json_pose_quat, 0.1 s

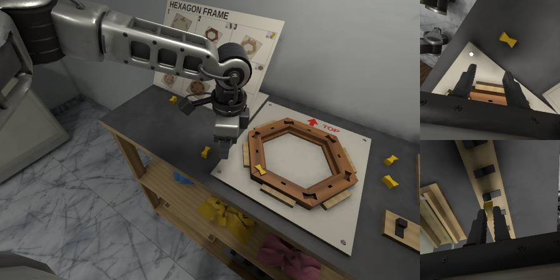R 307 -460 79, 0 -1 -100, -92 40 -1, 13. L 430 61 70, 0 0 -100, 99 14 0, 46. Base. Camera 116 19 444, 65 16 -74, 25 -97 0
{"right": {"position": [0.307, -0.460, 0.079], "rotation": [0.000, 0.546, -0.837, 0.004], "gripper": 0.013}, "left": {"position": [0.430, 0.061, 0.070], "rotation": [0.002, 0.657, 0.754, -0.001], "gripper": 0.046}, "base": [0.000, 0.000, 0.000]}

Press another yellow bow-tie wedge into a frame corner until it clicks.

{"right": {"position": [0.317, -0.410, 0.079], "rotation": [-0.001, 0.583, -0.812, -0.001], "gripper": 0.000}, "left": {"position": [0.437, 0.088, 0.070], "rotation": [-0.001, 0.711, 0.703, 0.000]}}
